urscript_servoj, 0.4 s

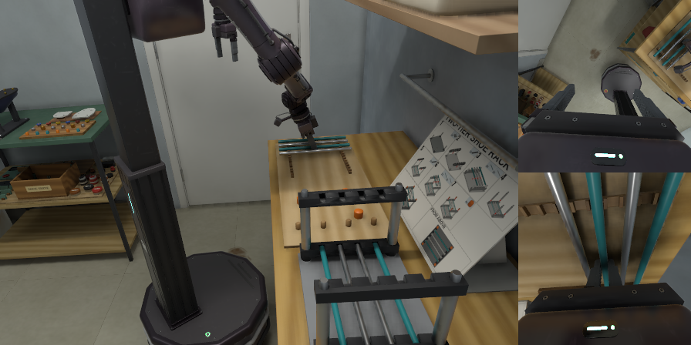R joints 30 17 -67 59 -27 -56 -61, 494 -122 27, 28 -19 -94, 56 83 0, 11. L joints 105 61 -118 125 -74 -3 152, 372 245 333, 0 0 -100, 0 -100 0, 110. Torso joints 946. Base. Camera -328 -1053 634, 46 74 -49, 82 -56 -8
servoj([0.5273, 0.2993, -1.1707, 1.0362, -0.4665, -0.9808, -1.0622]) # right
rq_move(228) # right
servoj([1.8364, 1.0681, -2.0641, 2.1868, -1.2847, -0.0443, 2.6526]) # left
rq_move(0) # left
set_torso([0.946])
set_base([0.000, 0.000, 0.0000])

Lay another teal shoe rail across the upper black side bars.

servoj([0.5153, 0.3357, -1.1288, 1.1270, -0.5217, -1.0339, -1.0390]) # right
rq_move(238) # right
servoj([1.8365, 1.0681, -2.0640, 2.1879, -1.2849, -0.0447, 2.6535]) # left
set_base([0.000, 0.000, -0.0003])
